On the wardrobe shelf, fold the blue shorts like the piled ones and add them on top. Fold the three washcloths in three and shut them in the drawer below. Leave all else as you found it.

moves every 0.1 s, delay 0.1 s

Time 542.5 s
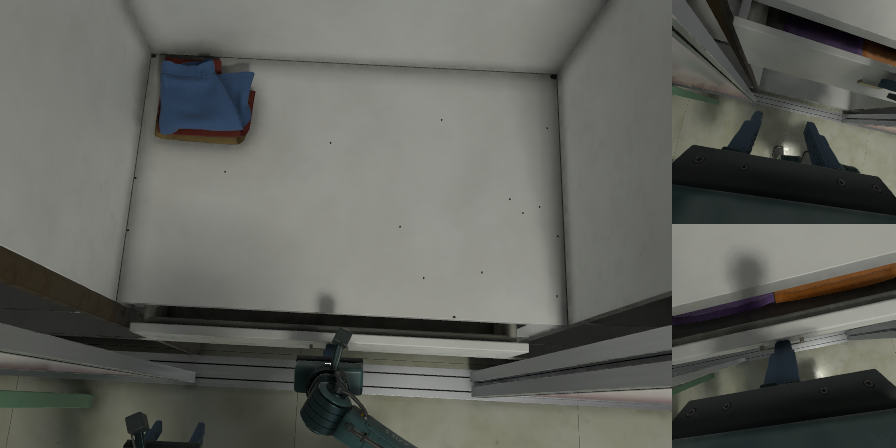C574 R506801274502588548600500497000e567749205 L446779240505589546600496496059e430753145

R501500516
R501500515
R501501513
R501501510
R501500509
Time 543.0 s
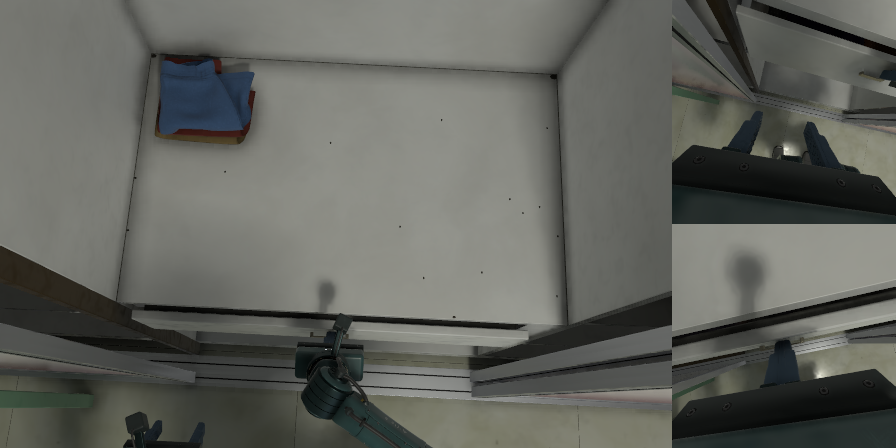C574 R506801279502588548600500496000e565747208 L446779240505589546600496496059e430753145

R501500509
R501500510
R501500509
hold
hold
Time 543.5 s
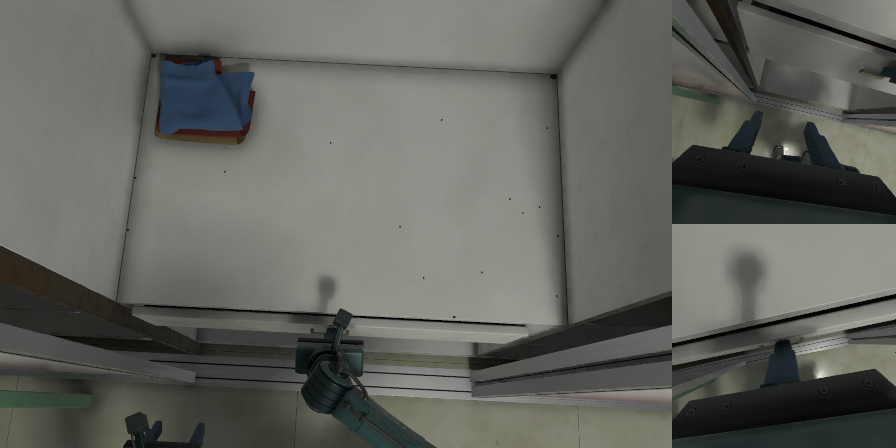C574 R506801281502588547600500496000e564747209 L446779240505589546600496496059e430753145

R501500503502500500510
R501499497502500500508
R502498488
R502497480500500500504
R501496476500500500500
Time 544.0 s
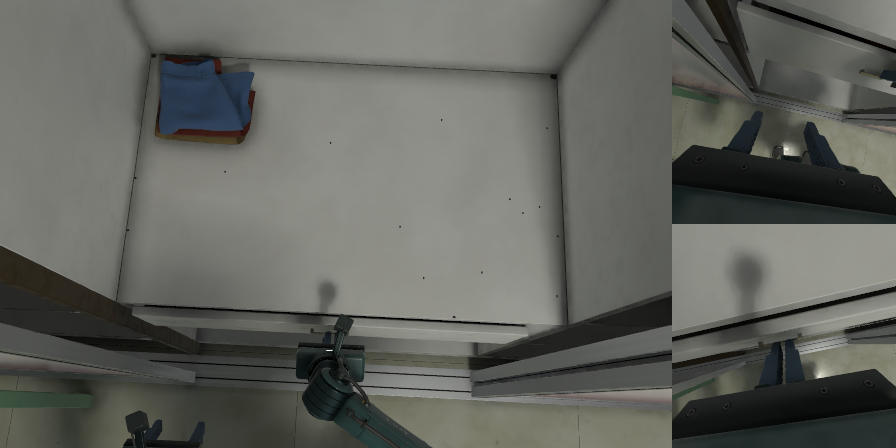C574 R506800278502587548600500496006e566748207 L446779240505589546600496496059e430754145

R502495474500500500521e513506489
R507490469e519506486
R512484464500500500526e523506483
R516480462e526505481
R519478463500500500514
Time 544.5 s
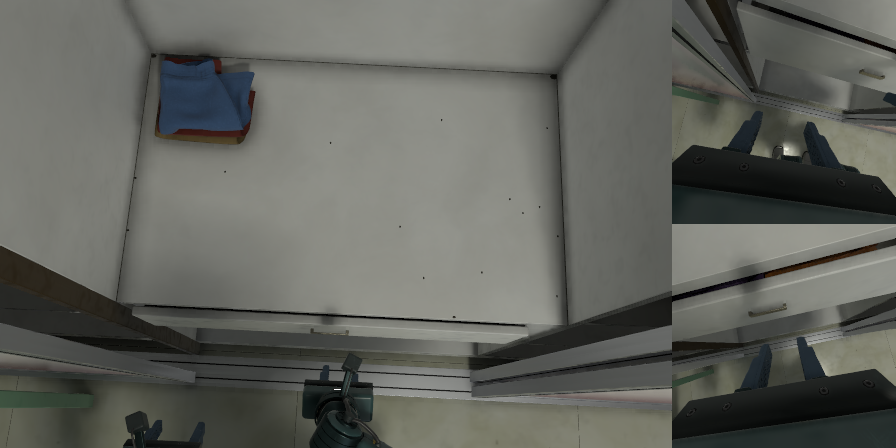C574 R510795261501588548600500497040e574751200 L446779240505589546600496496059e430754145

R520479467
R519482472499500501505
R518484476498500502500
R519485479498501502505
R519485482498501501500
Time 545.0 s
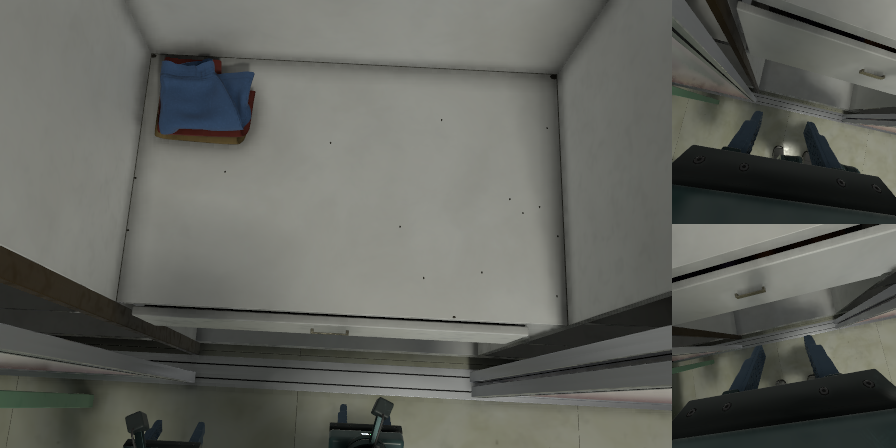C574 R520785245499588547600502497059e587752190 L446779240505589546600496496059e430753145

R518487486498500501500
R511492492
hold
R500500500
hold
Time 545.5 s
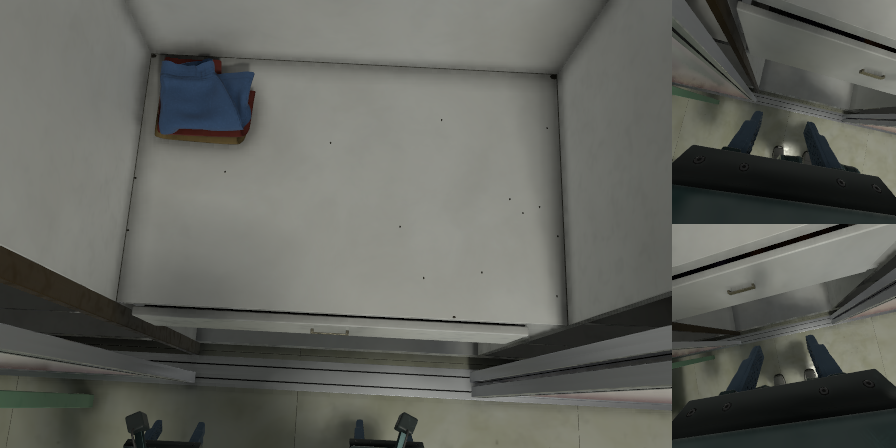C574 R526780240498589545600504497060e594751186 L446779240505589546600496496059e430753145

hold
hold
hold
hold
hold
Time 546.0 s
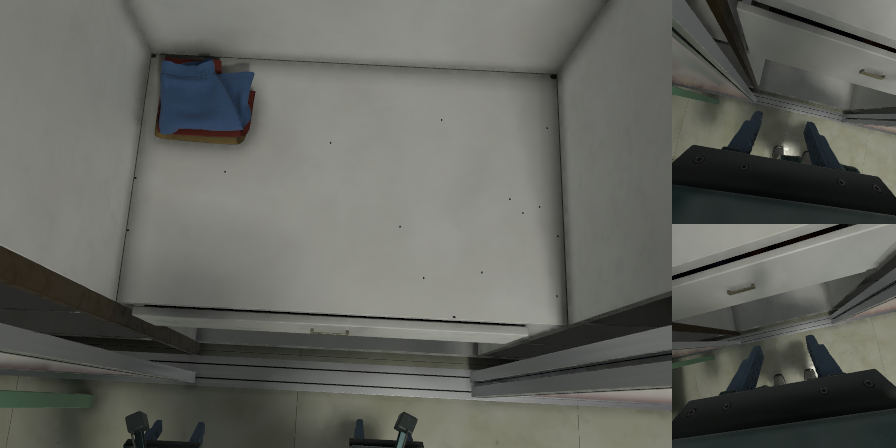C574 R526780241498589545600504497060e594751187 L446779240505589546600496496059e430753145

hold
hold
hold
hold
hold
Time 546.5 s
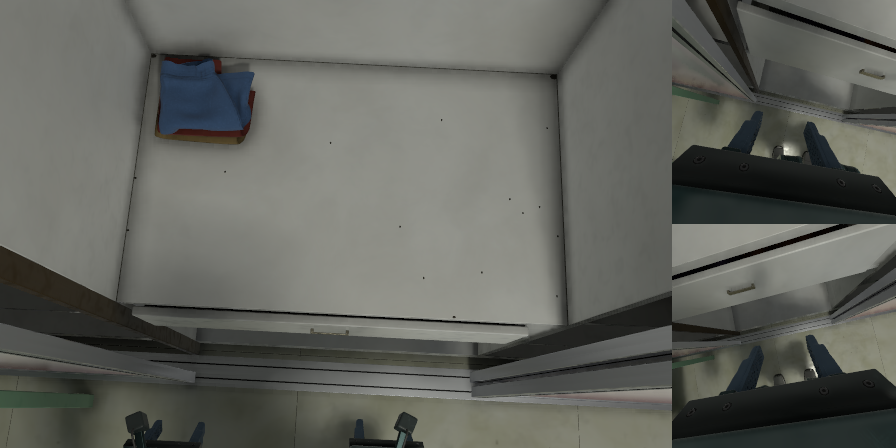C574 R526780241498589545600504497060e594751187 L446779240505589546600496496059e430753145

done
